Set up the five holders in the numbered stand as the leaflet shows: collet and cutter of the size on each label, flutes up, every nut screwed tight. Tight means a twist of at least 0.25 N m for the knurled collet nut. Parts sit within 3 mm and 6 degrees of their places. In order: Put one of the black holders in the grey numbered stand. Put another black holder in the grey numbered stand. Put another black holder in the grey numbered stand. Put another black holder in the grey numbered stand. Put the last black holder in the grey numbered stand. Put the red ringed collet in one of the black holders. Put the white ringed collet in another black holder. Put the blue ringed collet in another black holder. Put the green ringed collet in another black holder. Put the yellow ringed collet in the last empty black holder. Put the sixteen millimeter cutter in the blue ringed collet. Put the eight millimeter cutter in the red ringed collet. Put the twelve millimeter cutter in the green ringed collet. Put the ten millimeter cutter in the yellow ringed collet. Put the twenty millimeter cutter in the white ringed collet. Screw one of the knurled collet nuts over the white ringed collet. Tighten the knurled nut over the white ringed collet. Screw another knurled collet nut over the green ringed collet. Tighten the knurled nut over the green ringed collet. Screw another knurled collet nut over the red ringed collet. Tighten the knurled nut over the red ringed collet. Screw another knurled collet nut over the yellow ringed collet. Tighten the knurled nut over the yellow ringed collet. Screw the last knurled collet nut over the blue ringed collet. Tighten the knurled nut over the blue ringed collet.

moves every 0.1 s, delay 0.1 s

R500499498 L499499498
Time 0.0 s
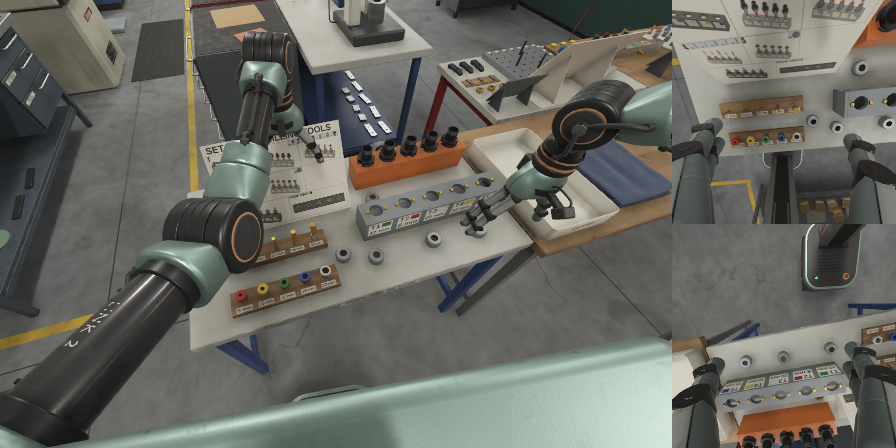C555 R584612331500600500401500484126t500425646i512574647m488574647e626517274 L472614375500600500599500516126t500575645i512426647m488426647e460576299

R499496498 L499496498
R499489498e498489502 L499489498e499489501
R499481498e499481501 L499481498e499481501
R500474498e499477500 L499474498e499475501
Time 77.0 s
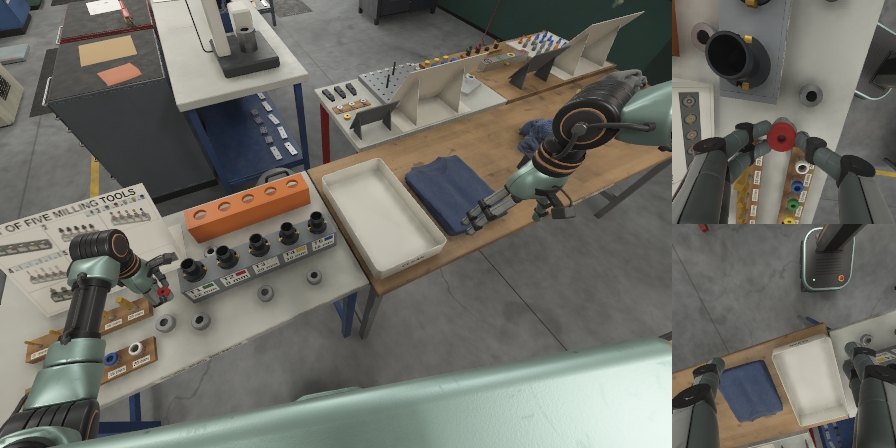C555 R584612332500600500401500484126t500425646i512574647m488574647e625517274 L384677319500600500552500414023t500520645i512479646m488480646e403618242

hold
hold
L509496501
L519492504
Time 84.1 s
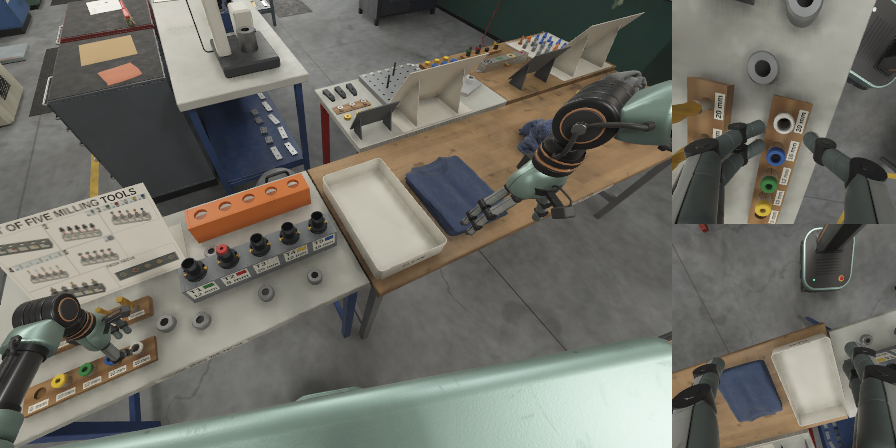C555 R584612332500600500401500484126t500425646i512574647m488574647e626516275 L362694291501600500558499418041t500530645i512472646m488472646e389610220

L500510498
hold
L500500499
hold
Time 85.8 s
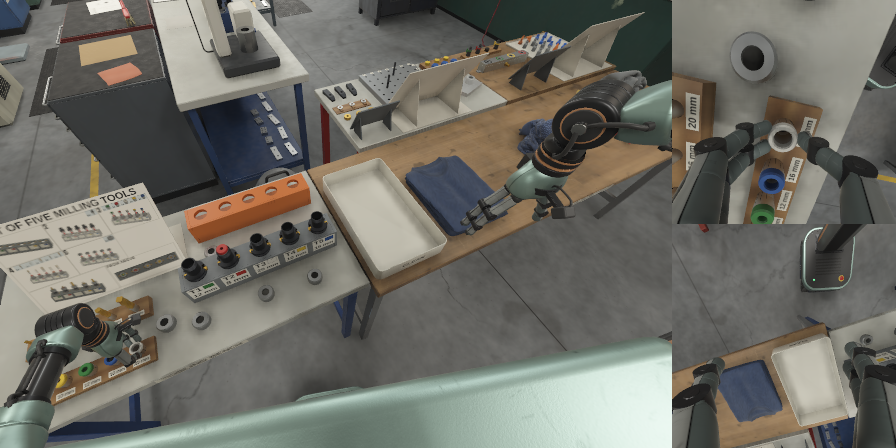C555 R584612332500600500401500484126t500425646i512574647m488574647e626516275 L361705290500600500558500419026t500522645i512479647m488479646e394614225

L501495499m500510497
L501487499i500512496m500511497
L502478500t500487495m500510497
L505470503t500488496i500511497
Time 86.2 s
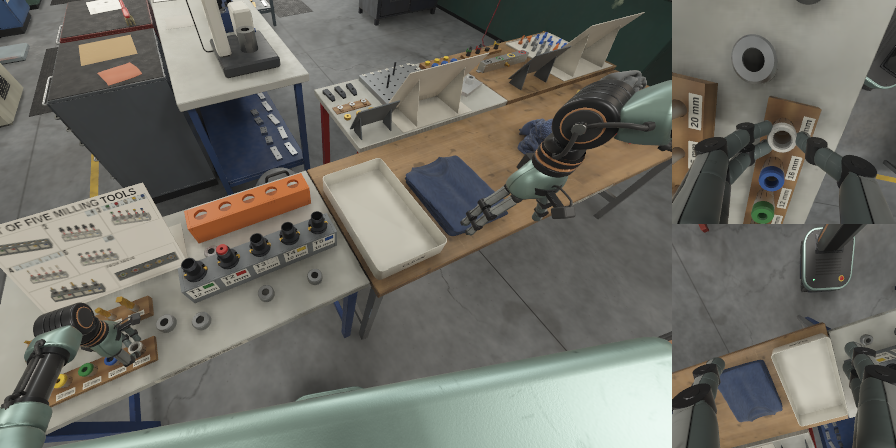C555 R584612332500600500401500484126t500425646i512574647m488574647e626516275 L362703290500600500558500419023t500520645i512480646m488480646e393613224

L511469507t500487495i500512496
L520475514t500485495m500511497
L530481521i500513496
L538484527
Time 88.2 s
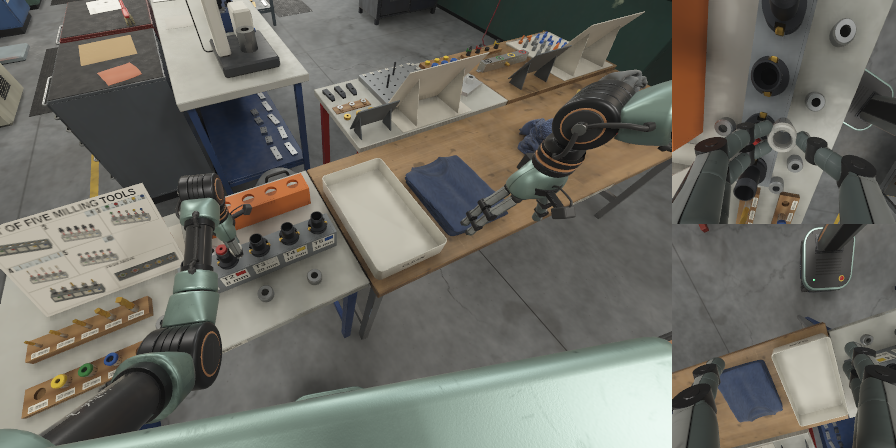C555 R584612332500600500401500484126t500425646i512574647m488574647e626516274 L431666349500600500558500419023t500520645i512480646m488480646e441616270

L514492523
L511498518
L507502512
L504505505
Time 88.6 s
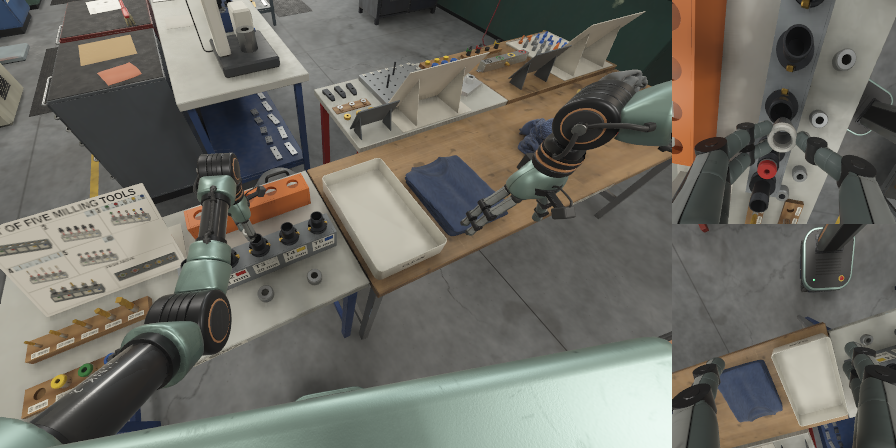C555 R584612331500600500401500484126t500425646i512574647m488574647e626517274 L438663360500600500558500419023t500520645i512480646m488480646e444608280

L501505501
hold
hold
hold
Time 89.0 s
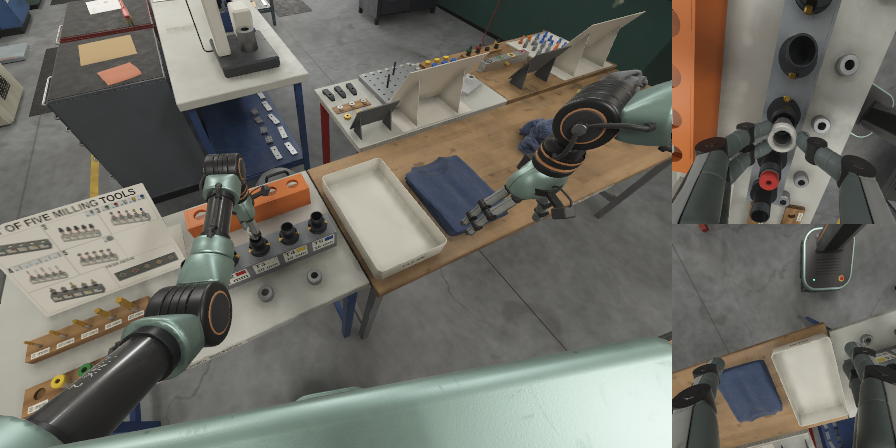C555 R584612331500600500401500484126t500425646i512574647m488574647e626517274 L440666362500600500558500419023t500520645i512480646m488480646e444607282

hold
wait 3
L498504497
L498509496
L499514496
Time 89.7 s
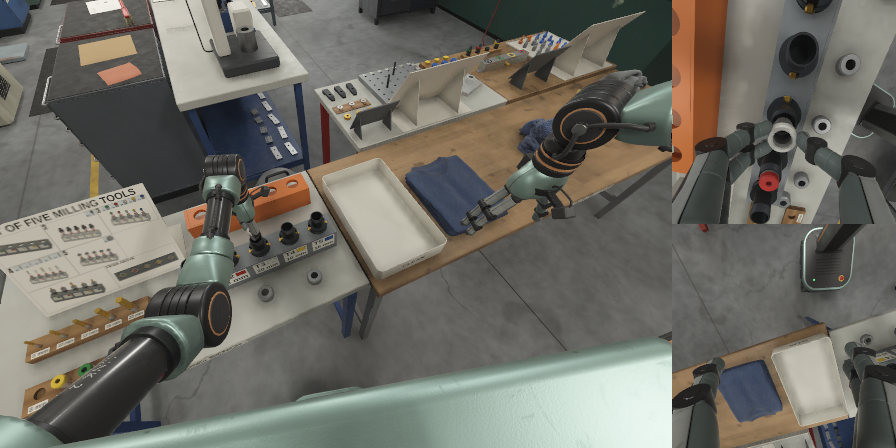C555 R584612331500600500401500484126t500425646i512574647m488574647e626517274 L439668361500600500558500419023t500520645i512480646m488480646e444607281

L499516498
L499514498
L499510499
L500507499
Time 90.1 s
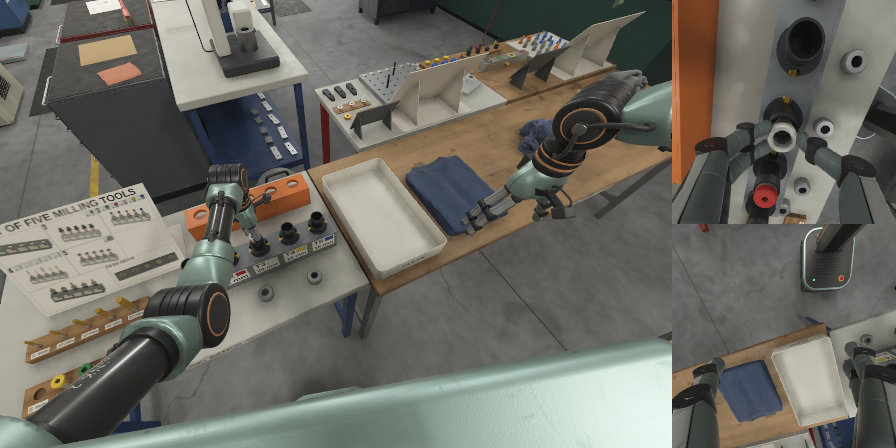C555 R584612331500600500401500484126t500425646i512574647m488574647e626517274 L439673361500600500558500419023t500520645i512480646m488480646e444607281

L499504499t500491497i500508497m500506498
Lt500497499i500503499m500502499
Lt500501500i500499500m500499500
Lt500502500i500498500m500498500
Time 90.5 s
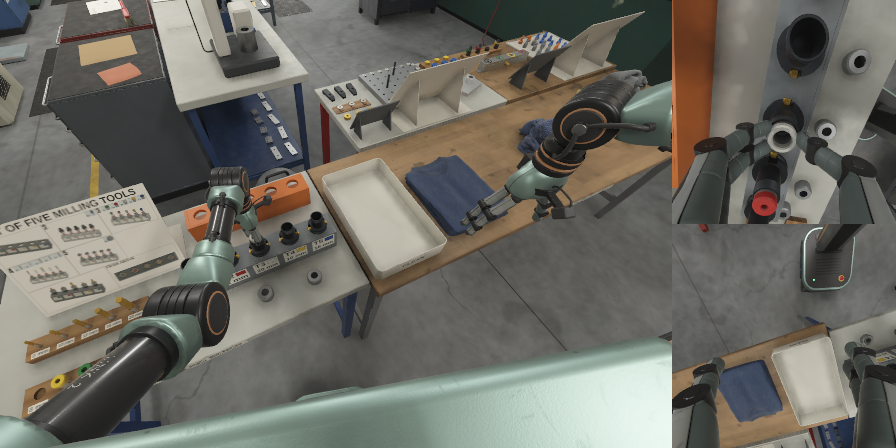C555 R584612332500600500401500484126t500425646i512574647m488574647e626517274 L439675361500600500558500419025t500521645i512479646m488479646e443607282

L499500498t500503500i500497500m500497500
Lt500504500i500496500m500496500
Lt500507500i500493500m500494500
Li500495500
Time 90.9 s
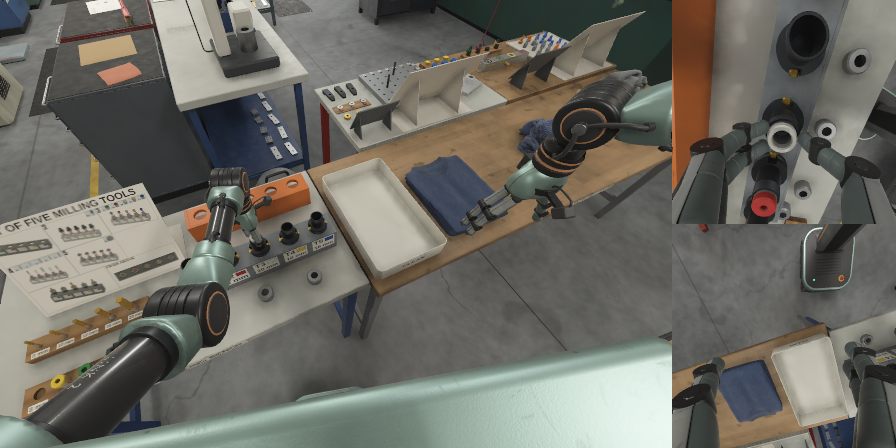C555 R584612331500600500401500484126t500425646i512574647m488574647e626516274 L439675361500600500558500419032t500525645i512475647m488476646e443607282

hold
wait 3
L499498499
hold
hold
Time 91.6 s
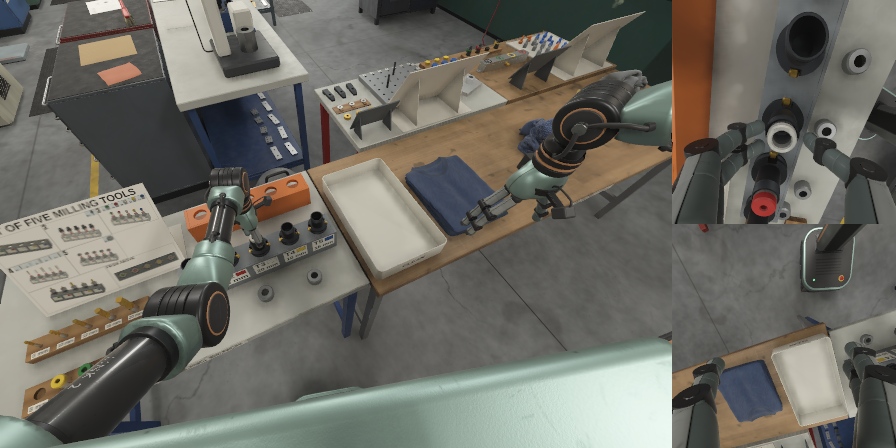C555 R584612331500600500401500484126t500425646i512574647m488574647e626517274 L439675361500600500558500419041t500530645i512471647m488472646e443607282

hold
L499490498
L499482497
L497477492
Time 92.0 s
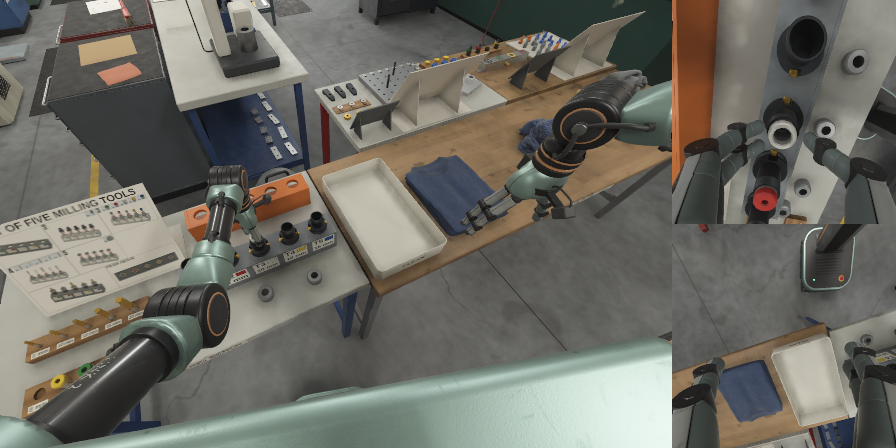C555 R584612331500600500401500484126t500425646i512574647m488574647e626517274 L439673361500600500558500419041t500530645i512471647m488472646e444607281

L494478484500499500500
L490487473
L486499464499498500500
L482508456499498500500
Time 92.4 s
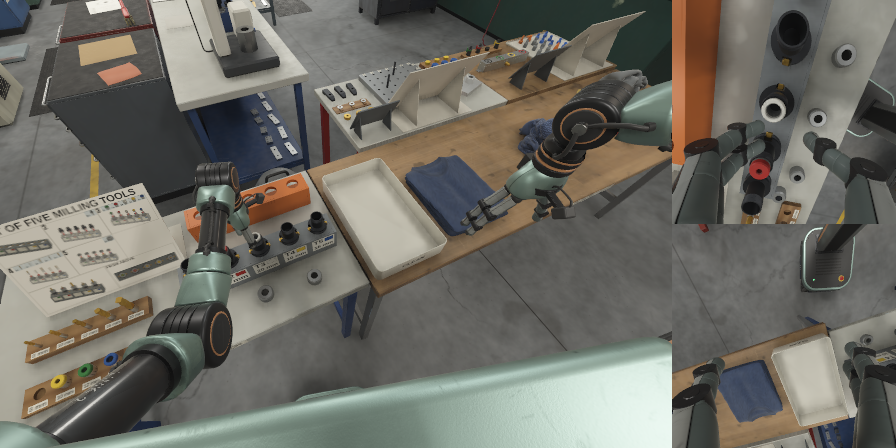C555 R584612331500600500401500484126t500425646i512574647m488574647e626517274 L436666353500600501559501419041t500530645i512471647m488472646e444612275

L479512451499498500500
L476513448500498500500
L472513450500498500500
L467513453499498500500
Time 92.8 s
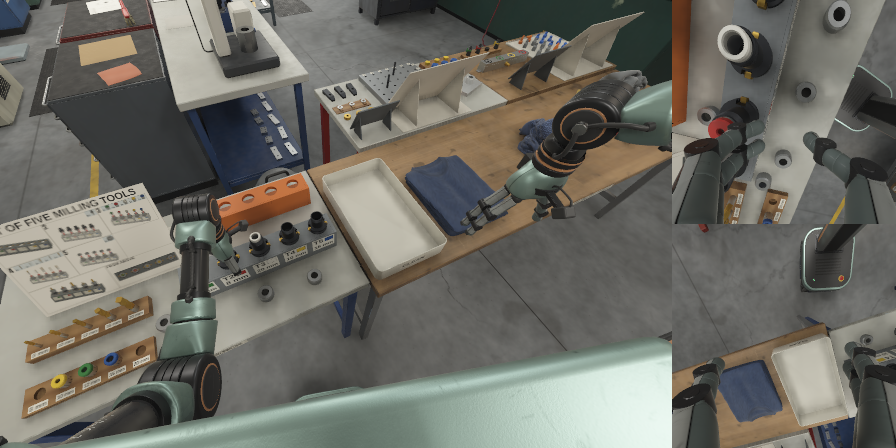C555 R584612332500600500401500484126t500425646i512574647m488574647e626516274 L428671334500600501562501421041t500530645i512471647m488472646e441623258

L463513458499498500500
L458514462500498500500
L455514466500498500500
L451514469500498500500
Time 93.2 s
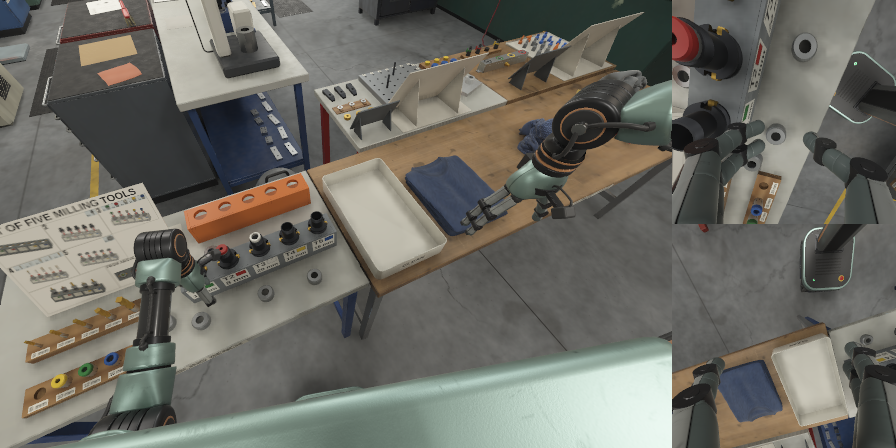C555 R584612332500600500401500484126t500425646i512574647m488574647e626516275 L410677315499600500564501423041t500530645i512471647m488472646e422626237

L451513472500498499500
L450513473500498499500
L450512474500497500500
L449513473
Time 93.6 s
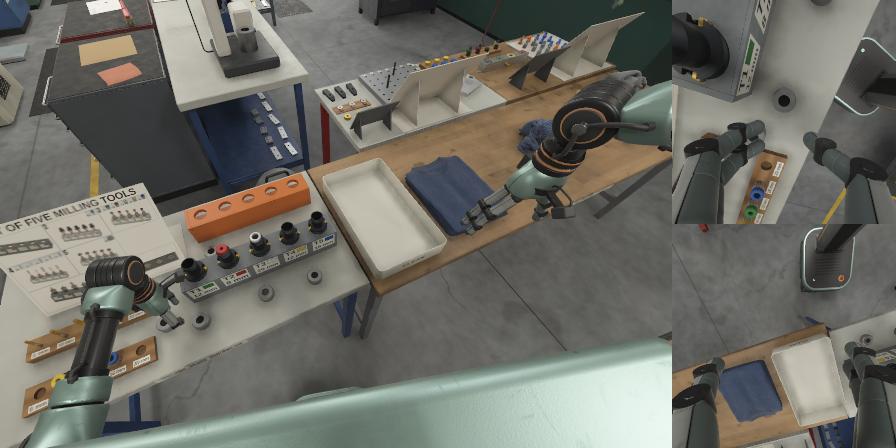C555 R584612332500600500401500484126t500425646i512574647m488574647e626516275 L392683306500600500566500425041t500530645i512471647m488472646e407622228

L450513474500498500500
L449513473500498500500
L451512474500498500500
L453512475500498500500
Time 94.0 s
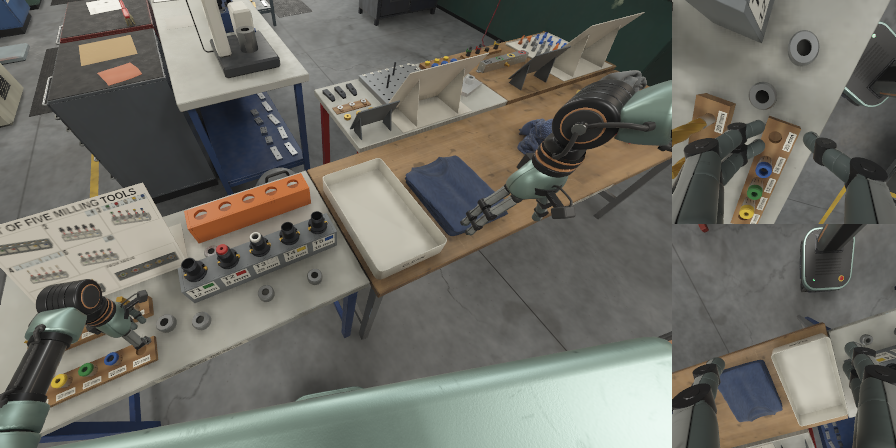C555 R584612332500600500401500484126t500425646i512574647m488574647e626516275 L371688295500600500569500427041t500530645i512471647m488472646e393613221

L457511478500498500500
L462509480500498501500
L468508482
L477509487
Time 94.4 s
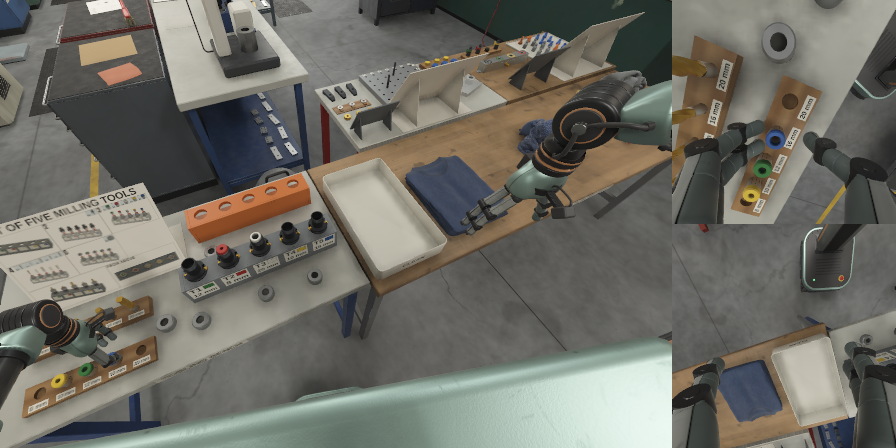C555 R584612332500600500401500484126t500425646i512574647m488574647e626516275 L354693287500600500571500429041t500530645i512471647m488472646e385606219

L484511491501499500500
L492511495
L497509497
hold
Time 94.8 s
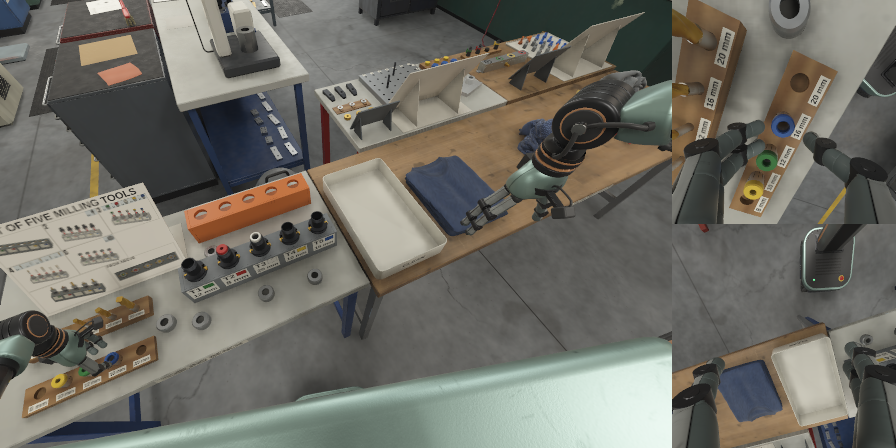C555 R584612332500600500401500484126t500425646i512574647m488574647e626516275 L348698283501600500572500430041t500530645i512471647m488472646e385606221

L500500499
hold
hold
L500505499
L500511499
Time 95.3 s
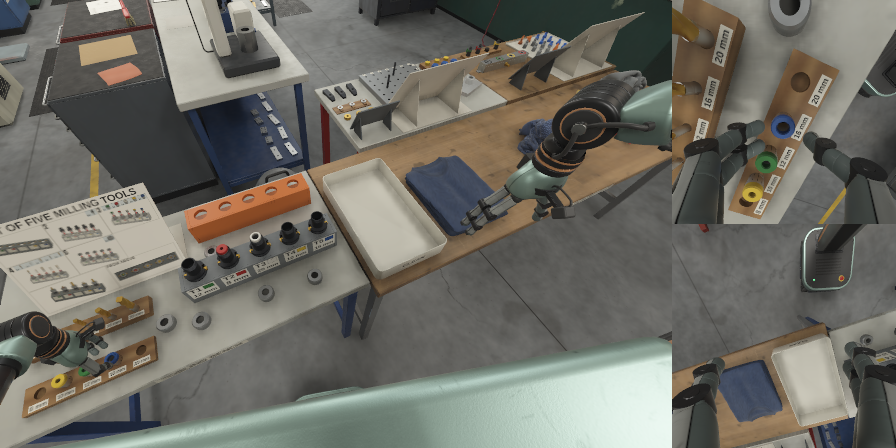C555 R584612332500600500401500484126t500425646i512574647m488574647e626516275 L347699283500600500571500430041t500530645i512471647m488472646e385607222

L501514500
L501512499499500501500t500496500i500504500m500503500
L501509499t500490500i500505500m500509500
L501506499t500496500i500505500m500506500
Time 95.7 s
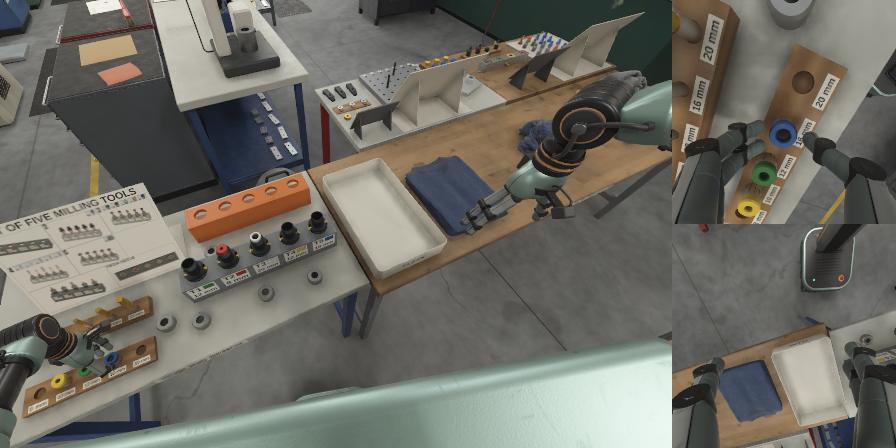C555 R584612332500600500401500484126t500425646i512574647m488574647e626516275 L348704283500600499571500430038t500528645i512473647m488473646e388609225

L500503499t500496500i500505500
Lt500497500i500505500m500503500
Lt500499500i500501500m500500501
Lt500488496i500509497m500509498
Lt500477490i500517494m500517494
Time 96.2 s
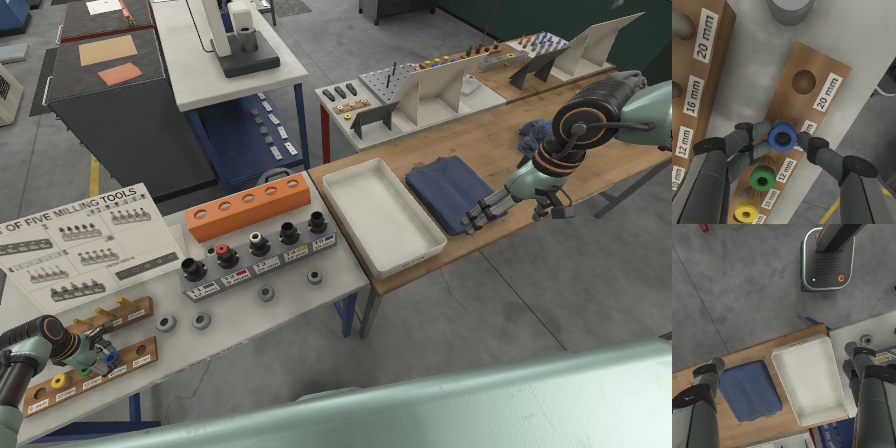C555 R584612332500600500401500484126t500425646i512574647m488574647e626516275 L348705283499600499572500430027t500522645i512478647m488479647e389610226

Lt500475488i500520492m500520492
Lt500479491i500517494m500517494
L501498500t500480492
Lt500482493m500516495
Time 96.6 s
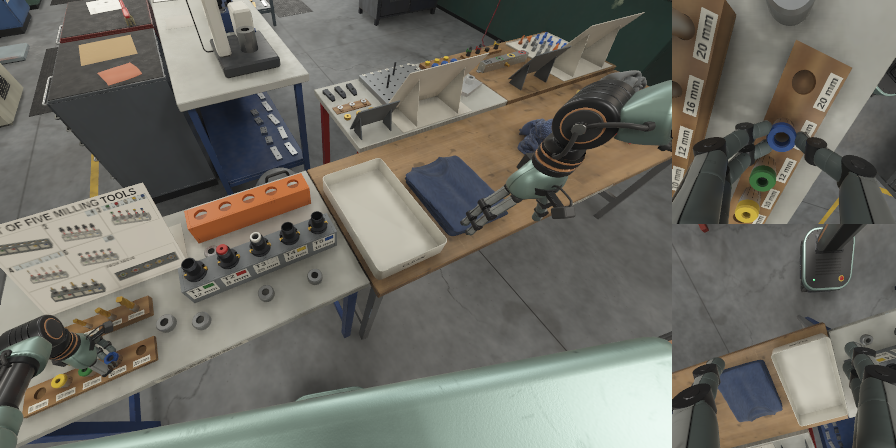C555 R584612332500600500401500484126t500425646i512574647m488574647e626516275 L348706283499600499572500430022t500519644i512479646m488480646e389610226

Li500516495m500515495
Lt500483493i500515495m500514495
Lt500484494i500514496
L501494499t500485494i500513496m500512496
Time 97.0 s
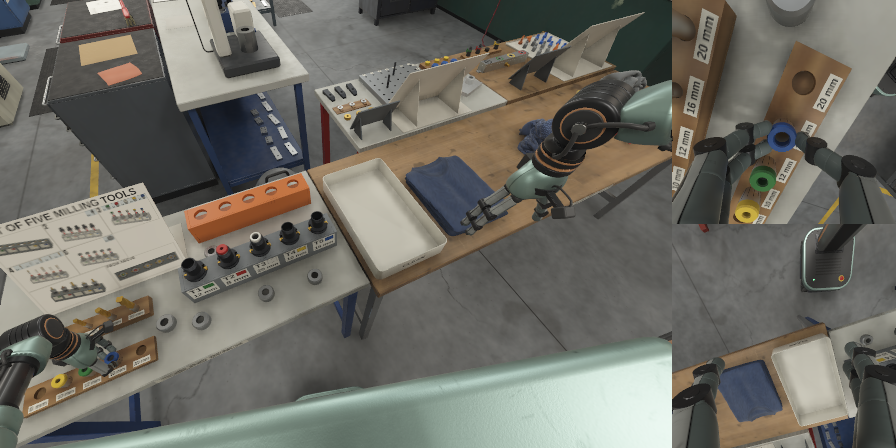C555 R584612332500600500401500484126t500425646i512574647m488574647e626516275 L348705283499600499572500430023t500520645i512479646m488480646e389610226

L501487499t500485495
L501477500t500486495i500512496
L504469503m500511496
L511467509t500486495i500511496
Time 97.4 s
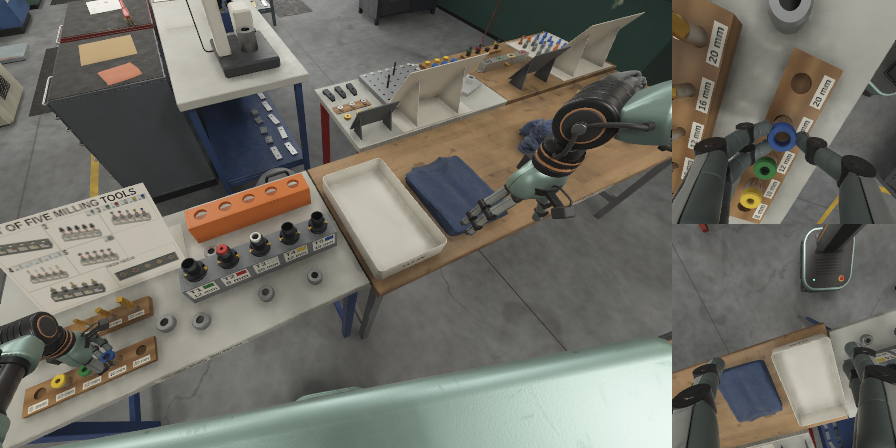C555 R584612332500600500401500484126t500425646i512574647m488574647e626516275 L348699284499600499572500430023t500520645i512479646m488480646e387608223

L520472516t500487496m500510497
L527477524500501499500i500511497
L534477531i500510497
L537476534t500488495m500509497
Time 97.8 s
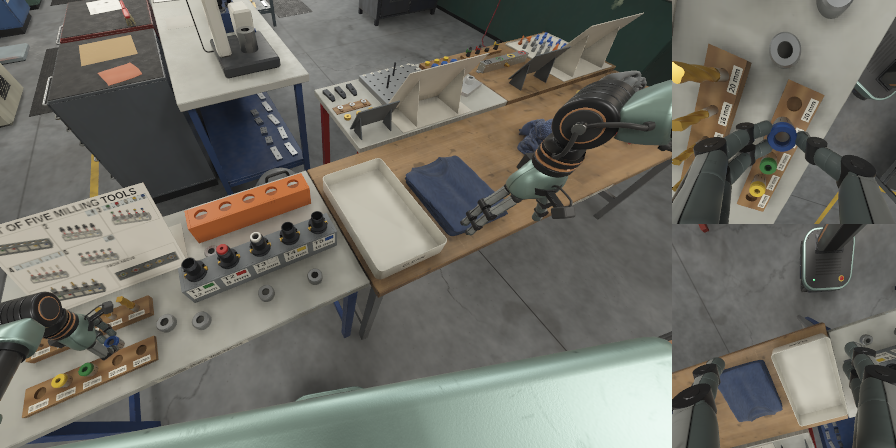C555 R584612332500600500401500484126t500425646i512574647m488574647e626516275 L357688292500600500571500429023t500520645i512479646m488480646e385606221

L537476534t500489496i500509497
L538476534501501500500m500508497
L538476534t500490496
L539476535
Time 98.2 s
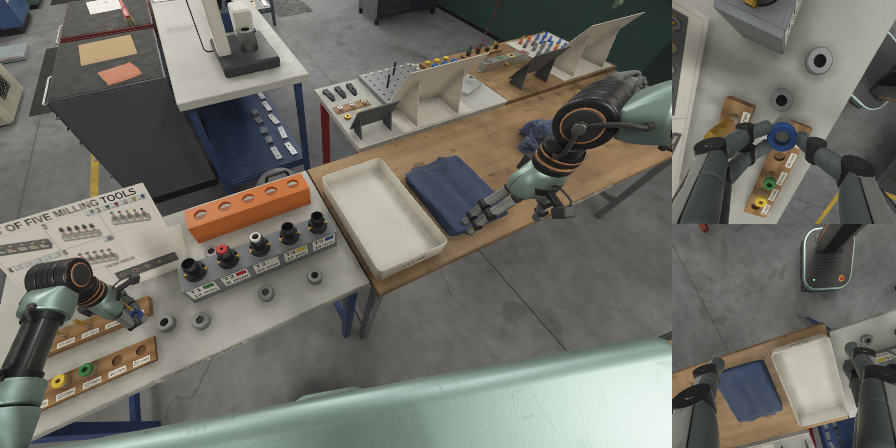C555 R584612332500600500401500484126t500425646i512574647m488574647e626516275 L372679306500600500570500429023t500520645i512479646m488480646e391612228

L538476535t500489496
L538476534500501500500
L538476534t500487495i500510497m500510497
L536478532
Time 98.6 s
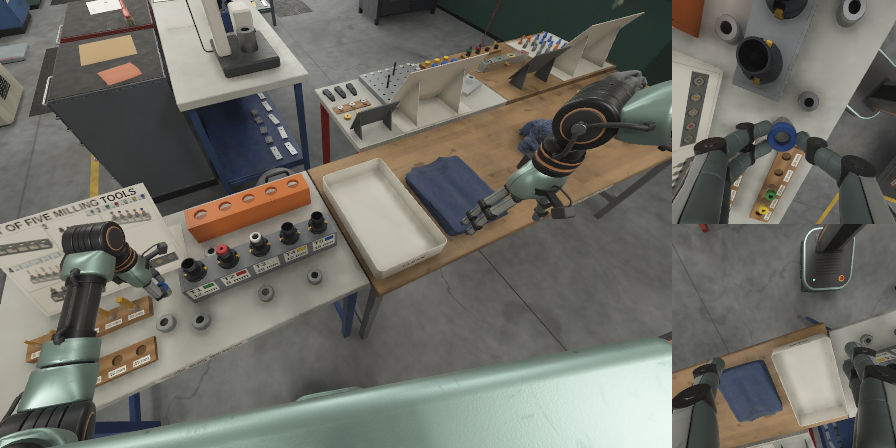C555 R584612332500600500401500484126t500425646i512574647m488574647e626516275 L390668323500600500570501428023t500520645i512479646m488480646e406619245

L534479530500501499500
L530481527
L525483523
L520486518
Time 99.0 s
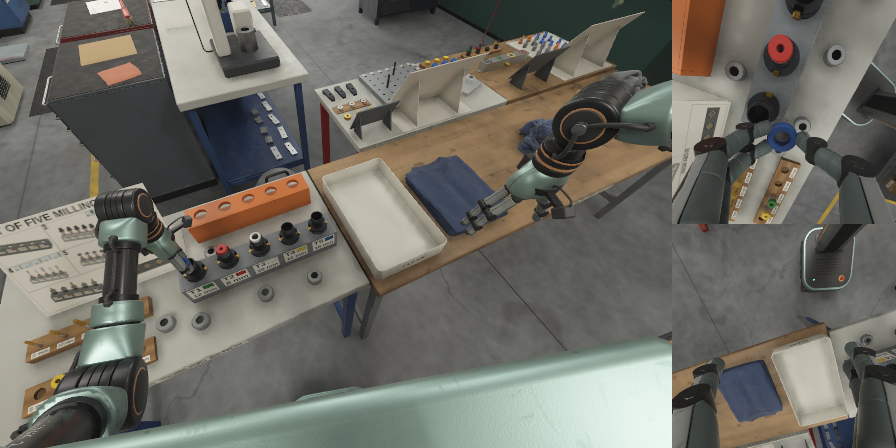C555 R584612332500600500401500484126t500425646i512574647m488574647e626516274 L403660335500600500569500428023t500520645i512479646m488480646e417619258

L517488515
L512491510
L508494507
L505496503
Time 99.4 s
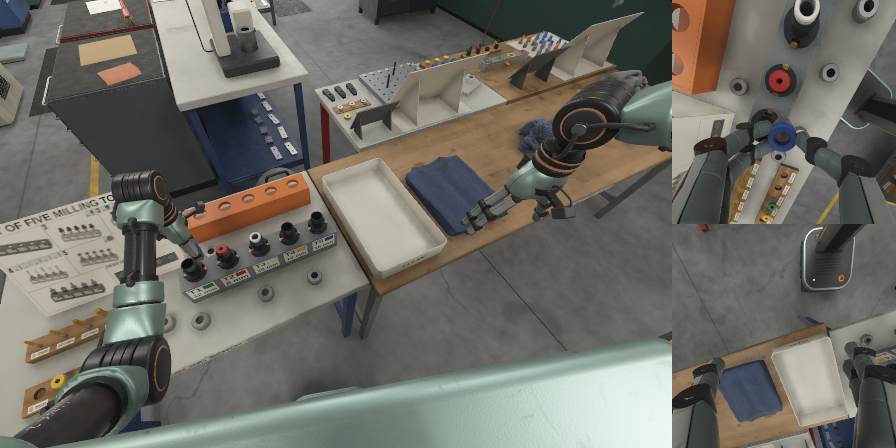C555 R584612332500600500401500484126t500425646i512574647m488574647e626517274 L408657340500600500569500428023t500520645i512479646m488480646e422618263

hold
hold
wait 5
L499499498
hold
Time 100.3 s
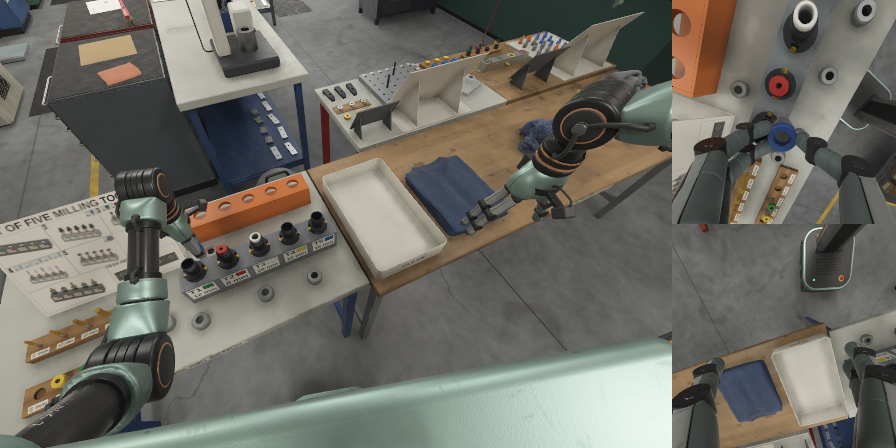C555 R584612332500600500401500484126t500425646i512574647m488574647e626517274 L409657340500600500569500428023t500520645i512479646m488480646e423617264

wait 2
B502498495
B506492482
B513485464
B518478449
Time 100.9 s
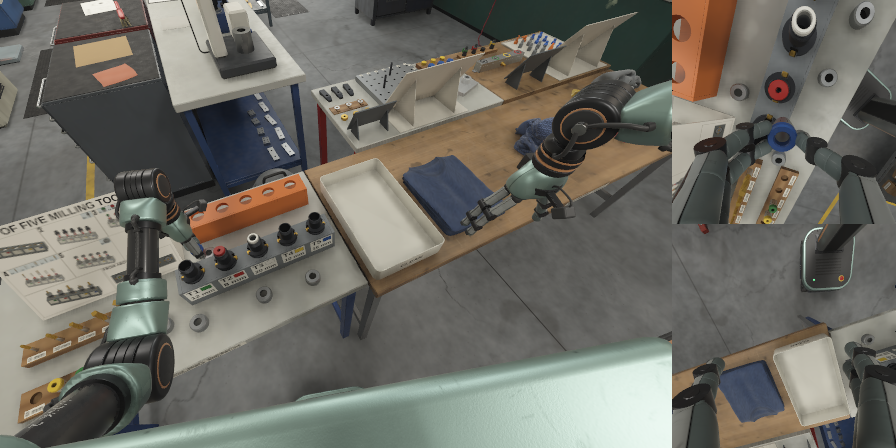C555 R584611332500600500401500484126t500425646i512574647m488574647e627516275 L409657341501600500569500428023t500520645i512479646m488480646e424618265

L505498503 B521474440
B521473439
B519476445
B514483459
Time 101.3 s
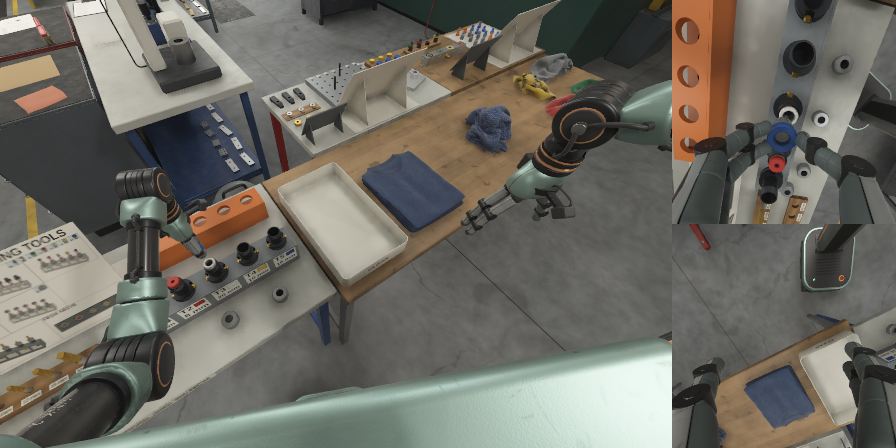C555 R584612332500600500401500484126t500425646i512574647m488574647e626516274 L409657341501600500569500428023t500520645i512479646m488480646e423617264

B507491477
hold
hold
hold
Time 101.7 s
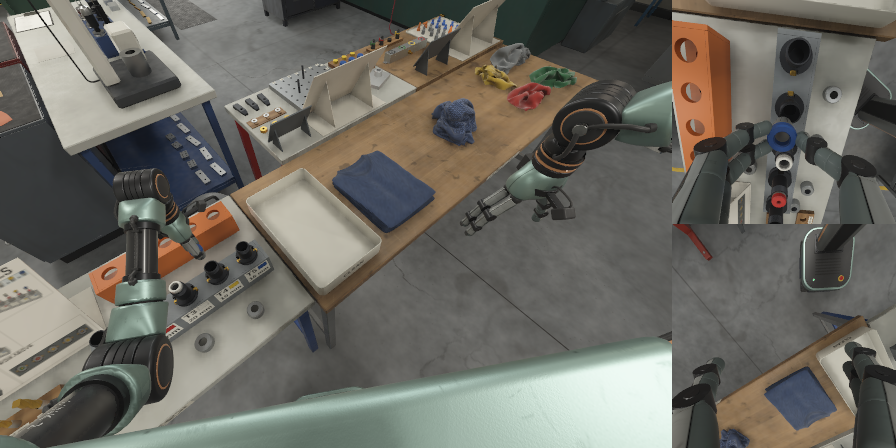C555 R583612331499600500401499484126t500425646i512574647m488574647e625516274 L408656340500600500569500428023t500520645i512479646m488480646e421618263

hold
hold
hold
hold
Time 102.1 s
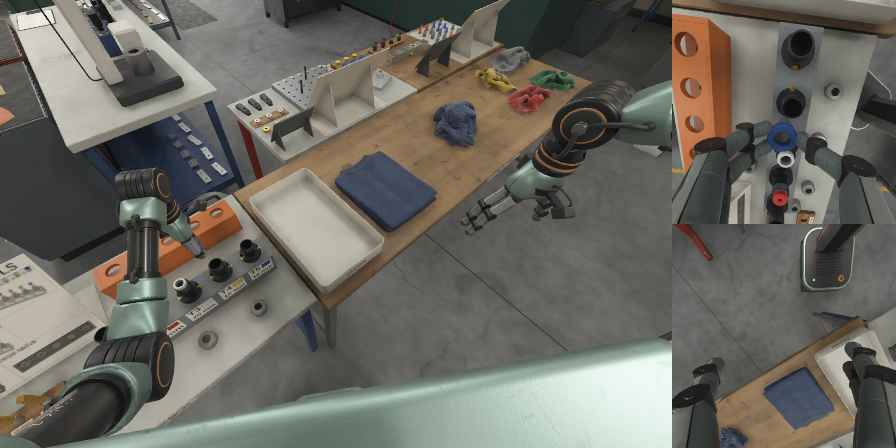C555 R584612332500600500401500484126t500425646i512574647m488574647e626516275 L409657341501600500569500428023t500520645i512479646m488480646e424617265

hold
hold
hold
L505500503
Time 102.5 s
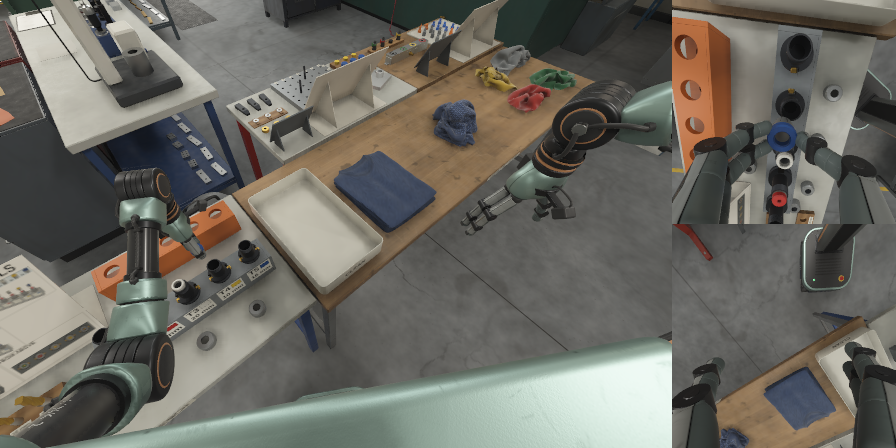C555 R584612331500600500401500484126t500425646i512574647m488574647e626517274 L409657340500600500569500428023t500520645i512479646m488480646e423617264

L513502508
L523503514
L529505517
L531505519
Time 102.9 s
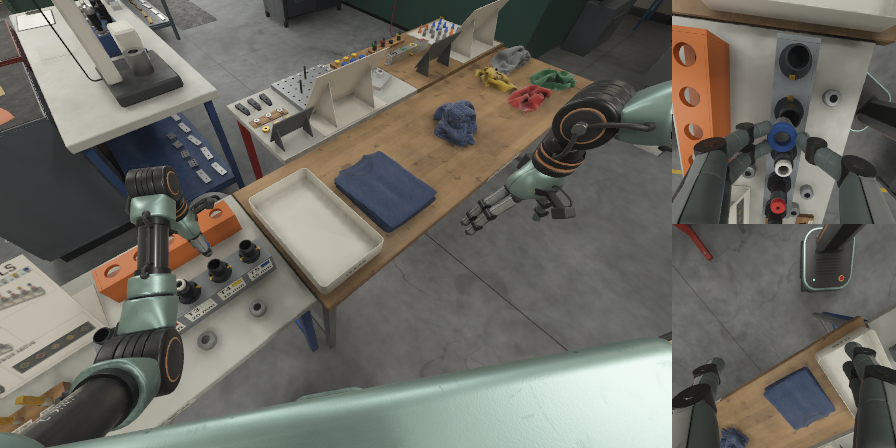C555 R584612332500600500401500484126t500425646i512574647m488574647e626516274 L414658344500600500569500428023t500520645i512479646m488480646e427617267

L531506519
L527505517
L524505514
L516506510
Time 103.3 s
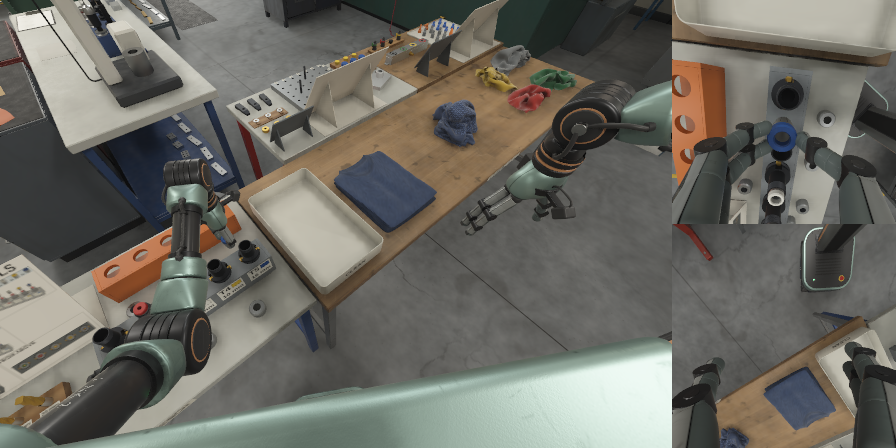C555 R584612331500600500401500484126t500425646i512574647m488574647e626517274 L428661353500600500569500428023t500520645i512479646m488480646e438613275

L511509506
L505509503
L502507500
hold
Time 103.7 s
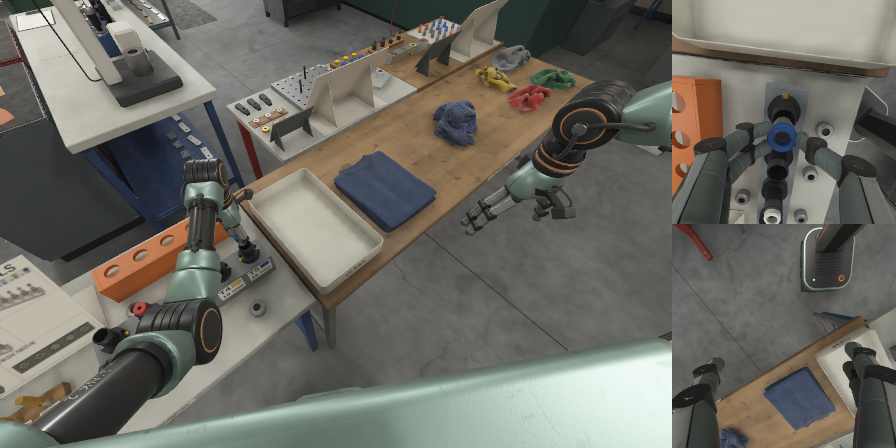C555 R584612331500600500401500484126t500425646i512574647m488574647e626517274 L432665356500600500569500428023t500520645i512479646m488480646e440612276

L499500498
hold
hold
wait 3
L499504498
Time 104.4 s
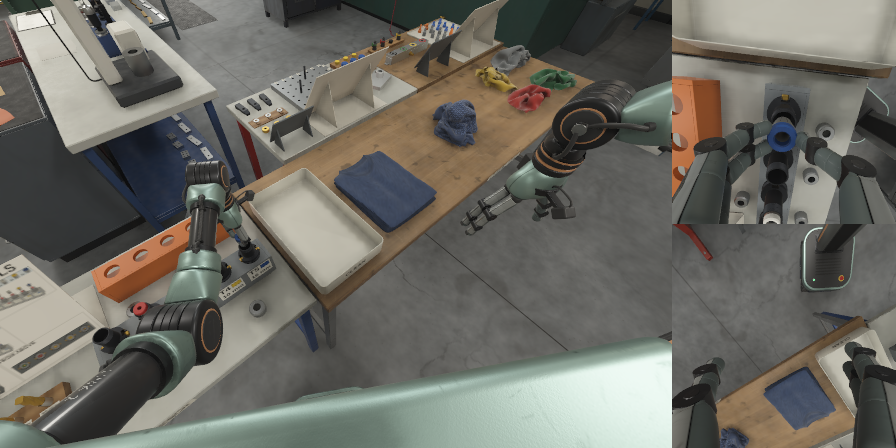C555 R584612331500600500401500484126t500425646i512574647m488574647e626517274 L432666356500600500569500428023t500520645i512479646m488480646e440612276

L500510497
L500514497
L500515498
L499513499500500501500
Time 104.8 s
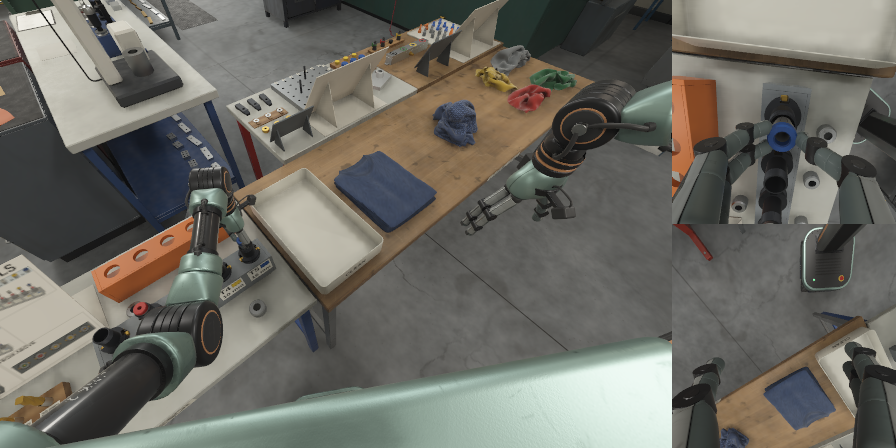C555 R584612331500600500401500484126t500425646i512574647m488574647e626517274 L432670355500600500569500428023t500520645i512479646m488480646e440612276

L499510499
L500506499
L499505498t500490496i500508497m500507498
L499502498t500497499i500503499m500502499
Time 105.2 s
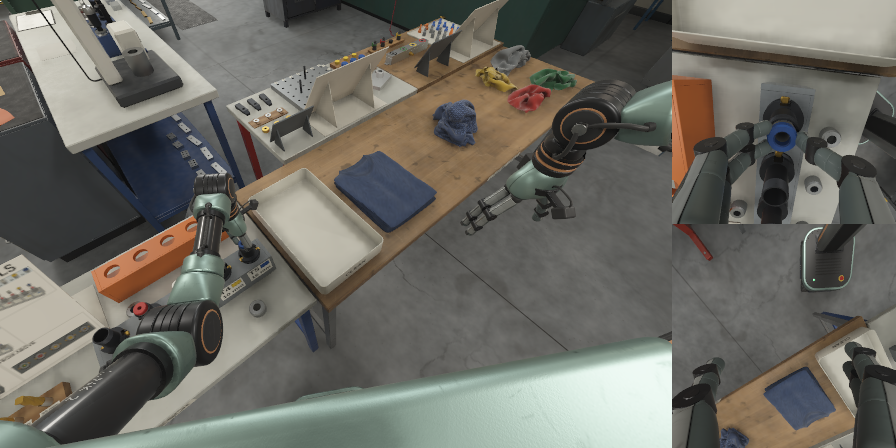C555 R584612331500600500401500484126t500425646i512574647m488574647e626517274 L432675356499600500569501428023t500520645i512479646m488480646e440612276

Lt500501500i500499500m500499500
Lt500502500i500498500m500498500
Lt500503500i500497500m500497500
Lt500504500i500496500m500496500
